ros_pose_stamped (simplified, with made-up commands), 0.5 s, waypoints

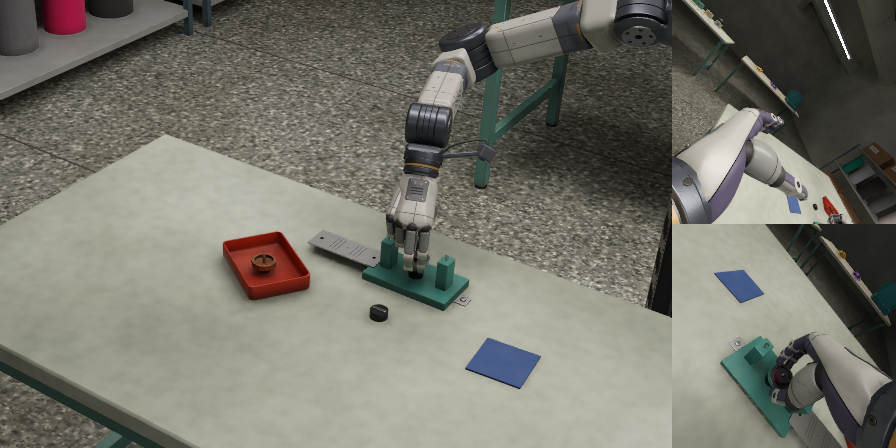R 410 -534 54, 0 0 -100, 100 -1 0, 36, tips 15 18 125, 24 70 126, 6 70 126, -10 43 56, -22 42 51. L 634 84 284, -8 -100 0, -99 8 -7, 96, tips 15 12 123, 21 -106 124, 4 -106 125, -13 -107 122, -28 -104 102. Base. Camera 1983 -363 1082, -84 -17 -52, -22 97 4
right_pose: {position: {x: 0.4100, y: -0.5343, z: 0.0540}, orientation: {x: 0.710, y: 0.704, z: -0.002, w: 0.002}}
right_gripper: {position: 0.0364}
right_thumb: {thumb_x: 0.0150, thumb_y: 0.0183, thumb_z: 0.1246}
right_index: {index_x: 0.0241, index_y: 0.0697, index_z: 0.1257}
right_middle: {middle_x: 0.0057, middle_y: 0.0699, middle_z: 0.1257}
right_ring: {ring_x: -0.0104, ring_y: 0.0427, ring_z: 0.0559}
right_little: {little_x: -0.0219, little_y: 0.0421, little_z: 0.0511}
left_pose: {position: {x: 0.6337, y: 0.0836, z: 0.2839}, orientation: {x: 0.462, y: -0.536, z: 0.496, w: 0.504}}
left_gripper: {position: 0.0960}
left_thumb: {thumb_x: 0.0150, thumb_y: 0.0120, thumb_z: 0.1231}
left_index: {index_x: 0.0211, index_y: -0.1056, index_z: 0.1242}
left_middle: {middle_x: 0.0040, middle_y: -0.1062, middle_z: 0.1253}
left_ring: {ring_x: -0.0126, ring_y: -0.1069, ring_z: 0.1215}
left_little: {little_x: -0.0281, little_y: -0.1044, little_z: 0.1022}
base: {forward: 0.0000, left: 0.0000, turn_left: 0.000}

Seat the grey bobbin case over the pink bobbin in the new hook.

right_pose: {position: {x: 0.4092, y: -0.5345, z: 0.0525}, orientation: {x: 0.711, y: 0.704, z: -0.002, w: 0.001}}
right_gripper: {position: 0.0508}
right_thumb: {thumb_x: 0.0150, thumb_y: 0.0143, thumb_z: 0.1245}
right_index: {index_x: 0.0243, index_y: 0.0801, index_z: 0.1257}
right_middle: {middle_x: 0.0061, middle_y: 0.0793, middle_z: 0.1257}
right_ring: {ring_x: -0.0103, ring_y: 0.0404, ring_z: 0.0619}
right_little: {little_x: -0.0215, little_y: 0.0406, little_z: 0.0551}
left_pose: {position: {x: 0.6336, y: 0.0833, z: 0.2841}, orientation: {x: 0.462, y: -0.536, z: 0.496, w: 0.503}}
